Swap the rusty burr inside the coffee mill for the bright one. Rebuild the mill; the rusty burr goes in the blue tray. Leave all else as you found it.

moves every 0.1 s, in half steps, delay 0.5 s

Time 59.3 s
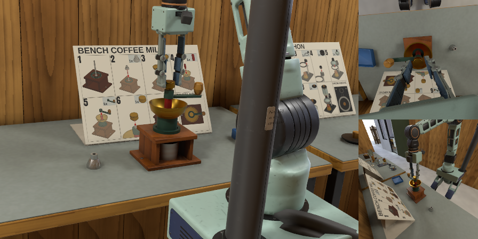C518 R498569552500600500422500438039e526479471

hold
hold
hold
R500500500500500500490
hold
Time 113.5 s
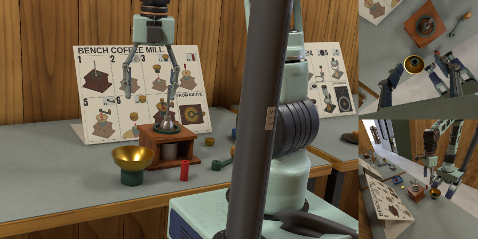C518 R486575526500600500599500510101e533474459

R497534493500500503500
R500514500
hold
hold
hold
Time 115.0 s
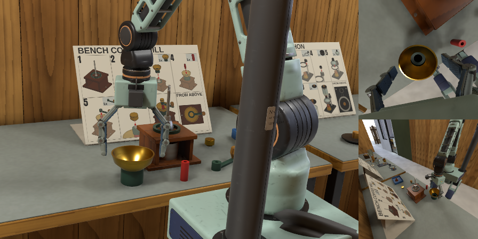C518 R479608512500600500599500510126e523477465

hold
hold
hold
R501500498500500500491
hold
hold
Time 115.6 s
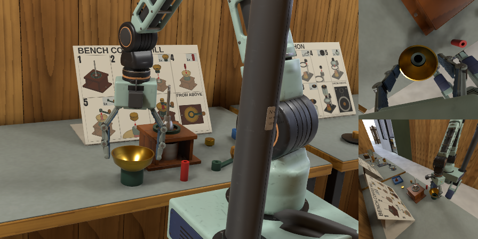C518 R479608512500600500599500510103e523478465

hold
hold
R500488500
R500472500
R499444504
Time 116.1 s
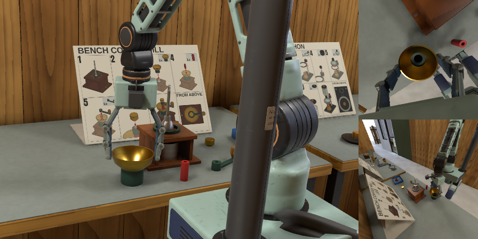C518 R479608512500600500599500510102e523478465

R501418508
R506402516
R511398523
R515404531
R518406540
R522412545
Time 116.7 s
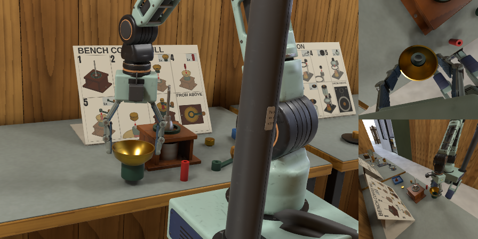C518 R479602512500600500599500510102e526476462

R523412551
R526420556
R529426563
R530432568
R535438572
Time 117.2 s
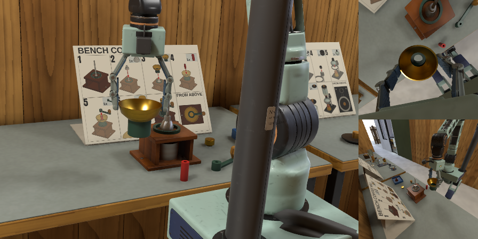C518 R483576519500600500599500510102e534473456

R537452576
R537470576
R527502559
R518526537e485510521
R508528516
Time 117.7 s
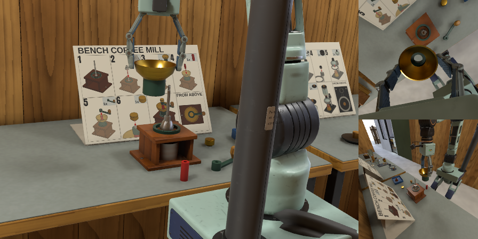C518 R490555535500600499599500510102e534474460

R500514503
R500504500
hold
hold
hold
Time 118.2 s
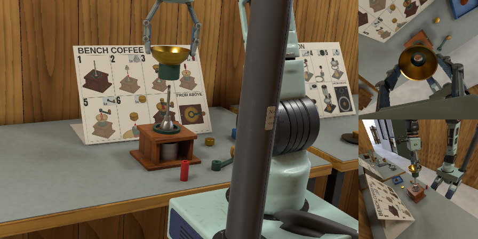C518 R498551552500600499599500510102e530477470

R501522498
R501548498
R500570500
R500580500
R501582498
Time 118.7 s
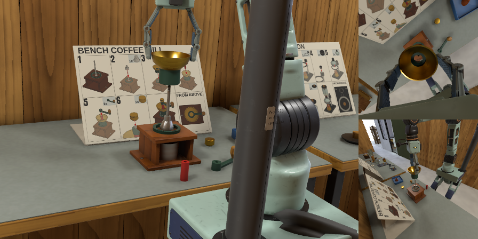C518 R498554552500600500599500510102e529478470

R501578498
R501564498
R500544500
R500518500
R500504500
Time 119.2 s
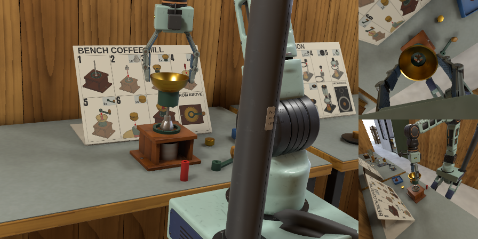C518 R498570552500600500599500510102e528478472

hold
hold
R501498498
R501502498
R500506500
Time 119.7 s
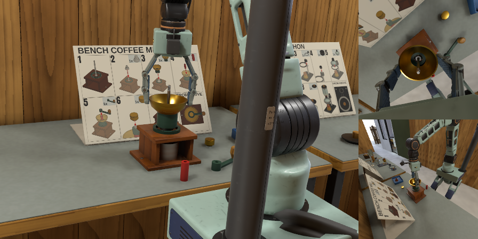C518 R498583552500600500599500510102e526480476

R498508499
R500506500
R500506500
R500506500
R500506500
R500506500
R500498500
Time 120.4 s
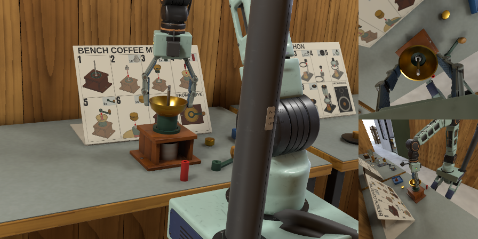C518 R498585552500600500599500510102e526481476

hold
hold
hold
hold
hold
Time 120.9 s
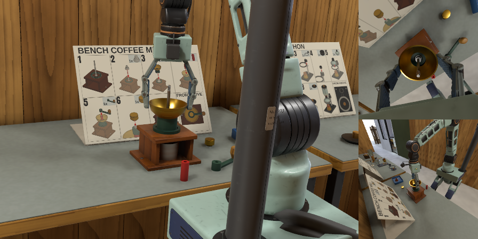C518 R498586552500600500599500510102e525481477

R500500500500500500523
hold
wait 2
R501500498
R501488498
R500470500
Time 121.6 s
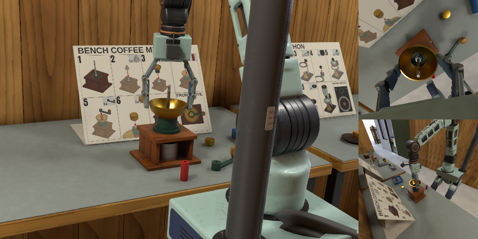C518 R498586552500600500599500510104e525481476

R500450500
R500440500
R500436500
R498434499
R505442486
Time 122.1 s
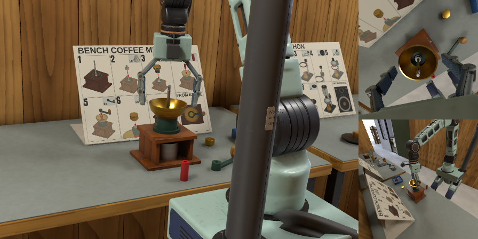C518 R498586552500600500599500510126e526481476

R511452471498500499480
R521480446
R529508425500498500460
R532532417500498500462
R531548423500500500460
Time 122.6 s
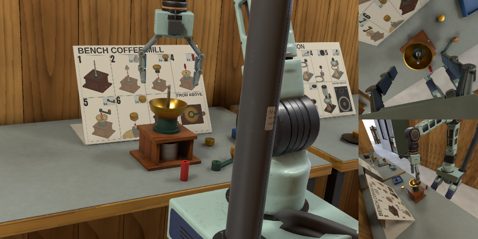C518 R498570552500600500599500510126e528478472

R526566433498502499462
R524572443498500499462
R518582454
R515588462
R511590474
